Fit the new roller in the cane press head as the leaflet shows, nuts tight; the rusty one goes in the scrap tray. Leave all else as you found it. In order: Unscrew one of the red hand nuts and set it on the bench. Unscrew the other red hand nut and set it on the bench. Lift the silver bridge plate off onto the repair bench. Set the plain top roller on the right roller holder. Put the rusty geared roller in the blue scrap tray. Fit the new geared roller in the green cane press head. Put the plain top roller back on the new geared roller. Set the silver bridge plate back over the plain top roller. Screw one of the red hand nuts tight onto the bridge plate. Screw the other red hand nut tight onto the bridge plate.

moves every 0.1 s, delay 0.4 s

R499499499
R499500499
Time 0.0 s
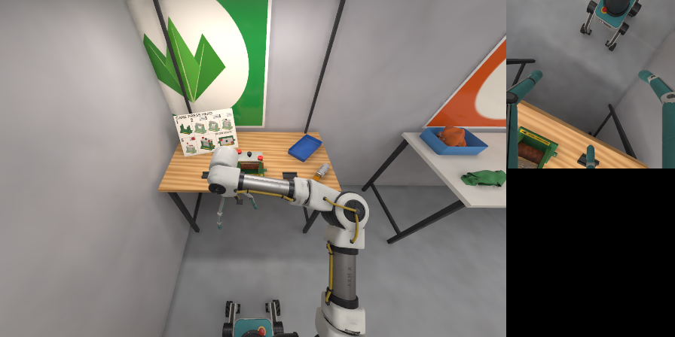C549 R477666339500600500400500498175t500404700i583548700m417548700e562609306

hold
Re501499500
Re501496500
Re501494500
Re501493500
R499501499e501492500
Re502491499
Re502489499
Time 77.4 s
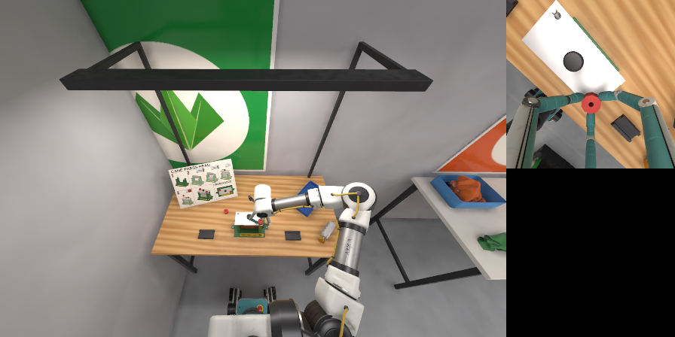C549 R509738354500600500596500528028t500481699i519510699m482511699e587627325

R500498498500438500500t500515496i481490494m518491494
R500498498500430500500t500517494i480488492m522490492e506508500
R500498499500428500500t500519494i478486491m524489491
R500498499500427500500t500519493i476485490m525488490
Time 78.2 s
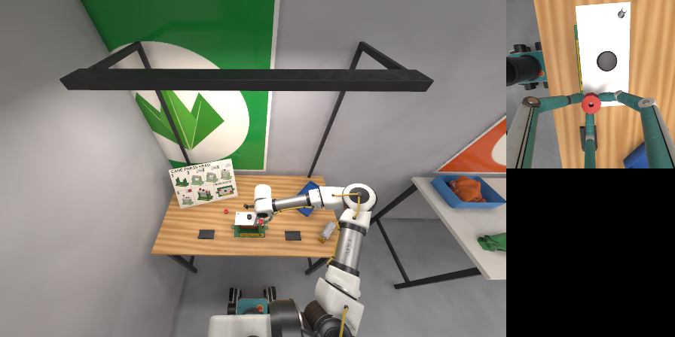C549 R510738354500600500530500596027t500482699i517511699m481509699e589630325

R499498500500428500500e504506500
R498498500500427500500
R498498500500427500500m525489490e503505500
R498498500500427500500
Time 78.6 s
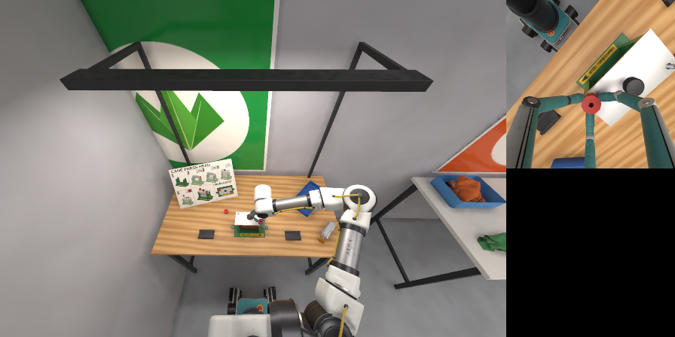C549 R510738354500600500451500587027t500482699i517511699m481509699e590632325

R498497499500428500500
R497497499500428500500e503505500
R497497499500428500500
R497497499500427500500e502503500
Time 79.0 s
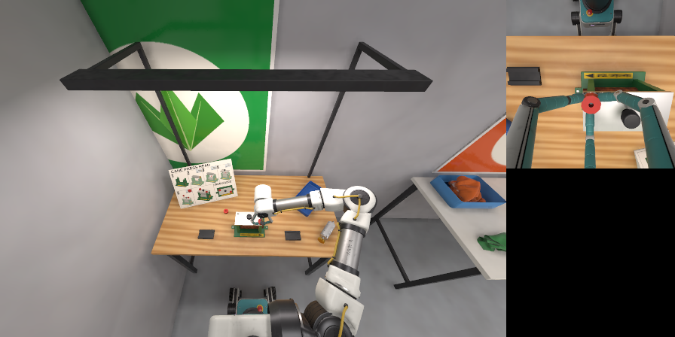C549 R510738354500600500406500533027t500482699i517511699m482509699e591634325

R497497498501427500500
R497497498501427500500
R497497498500427500500e504503499
R498497498500427500500
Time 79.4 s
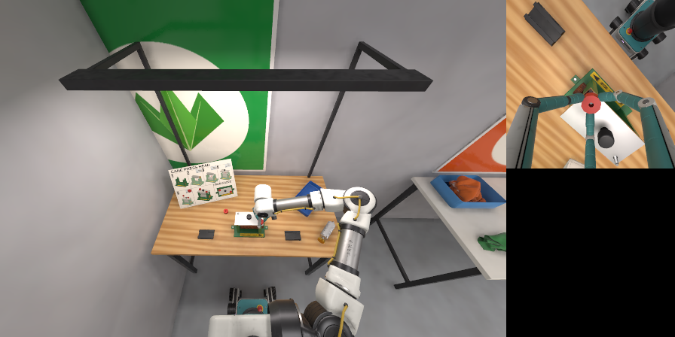C549 R510738354500600500411500454027t500482699i517510699m482510699e591636325

R498497498500428500500t500519494m526490491
R498497497500428500500e504504499
R498497497500428500500
R498497497500427500500
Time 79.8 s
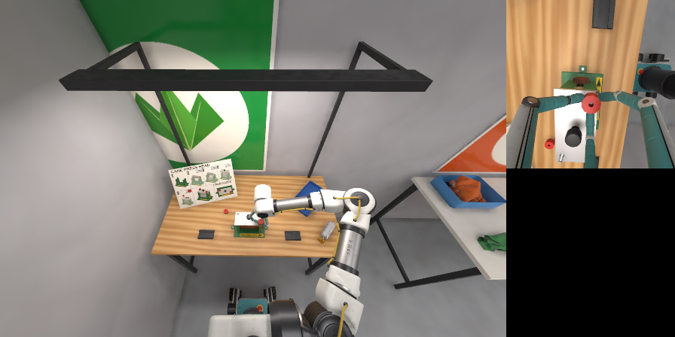C549 R509738354500600500473500404027t500482699i518510699m482510699e591637325

R499497497500427500500e503504499
R499498497500431500500
R500499498500450500500t500518494m524487490
hold
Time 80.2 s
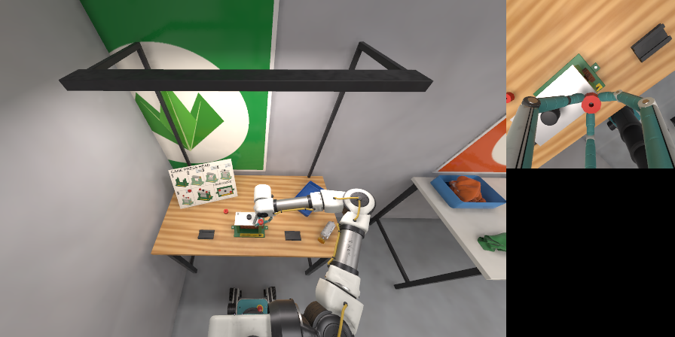C549 R509738354500600500551500414027t500482699i518510699m482510699e592639325

Ri474487489
Rt500515496i477490492m520489493
R499499499t500517495i475489490m522488491
Rt500518494i473487489m524487490
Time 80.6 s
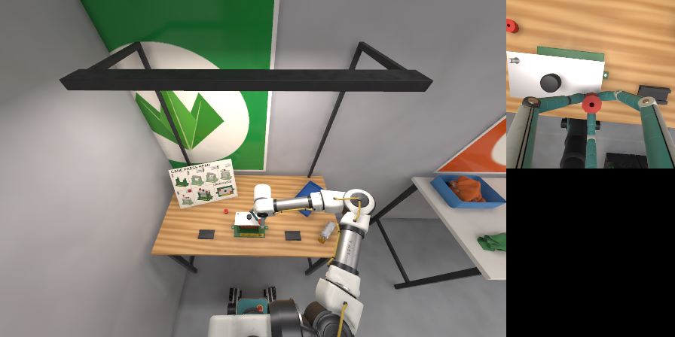C549 R509737354500600500595500468027t500482699i519510699m483511699e593640326

R499497499
R499492498t500515495i477489491m521490492
R499488498t500512497i481492493m517492494
R499484498
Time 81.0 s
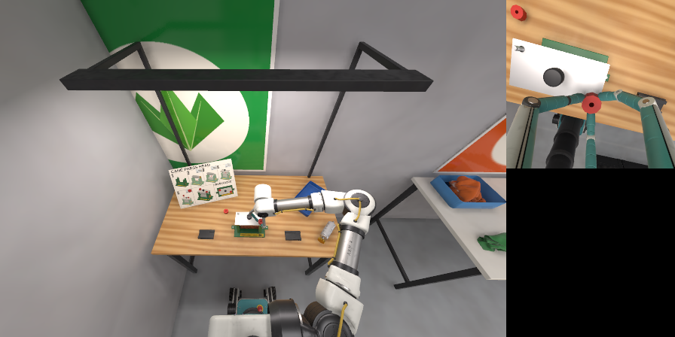C549 R510737354500600500596500472027t500482699i518510699m482510699e593640326

R502483501500504500500i480491493
R507483506500511500500m518491494e506490494
R515489513500521499500t500511497i481490493
R525499521500532499500
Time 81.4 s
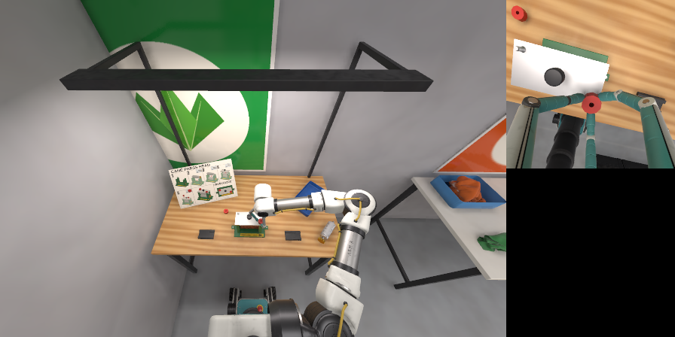C549 R510735354500600500596500472027t500482699i518511699m482511699e593638325

R532511526500539500500
R535521530501543500500e516512493
R534528528501544500500
R532532527501544499500
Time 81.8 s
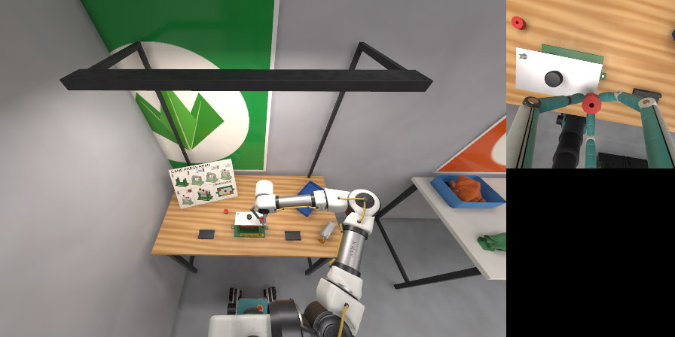C549 R513731357500600500591500459027t500482699i518511699m482511699e596636323

R529536524501544499500
R527539523500544500500e506520500
R524542520501544500500
R521545518501544500500
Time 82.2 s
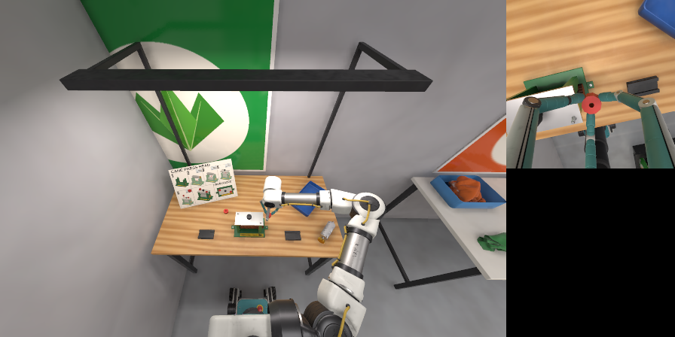C549 R524737367500600500562500421027t500482699i518511699m482511699e600640321

R517548514501544499500
R512550510501544500500
R508547506501538500500e495525506
R504541503501527500500
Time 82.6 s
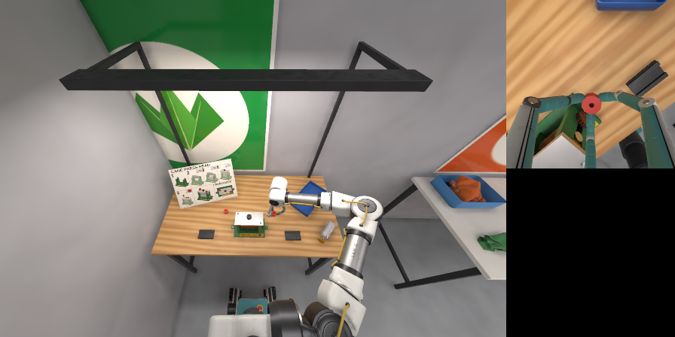C549 R533751374500600500516500401027t500482699i518511699m482511699e601647322

R502531501501516500500
R500521500m519492493
R499513499
hold
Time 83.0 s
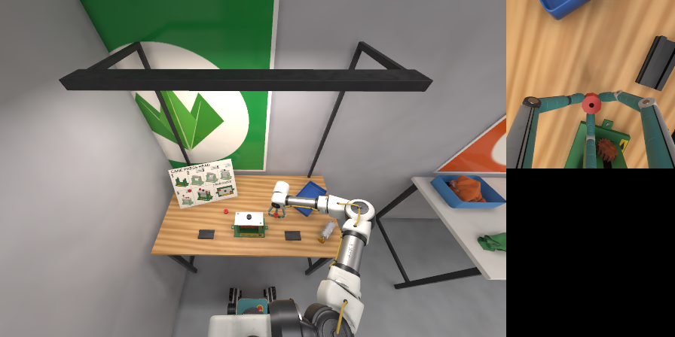C549 R537767378500600500470500405027t500482699i518511699m482511699e599655324

hold
hold
Rt500509497i484492494m515493495
Rt500503499i495497498m505498498
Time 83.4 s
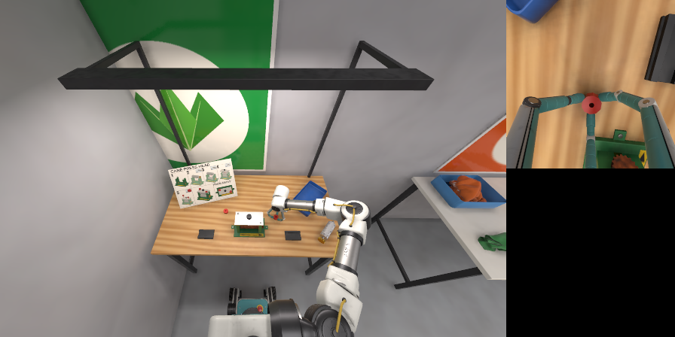C549 R537774378500600500460500408027t500482699i518511699m482511699e599658324

Rt500499500i501500500m499500500
Rt500499500i501501500m499501500
Rt500498500i501501500m499501500
Rt500498500i502501500m498501500
Rt500493500i504503500m495503500
Rt500493500i504502500m495503500
Ri503501500m497501500
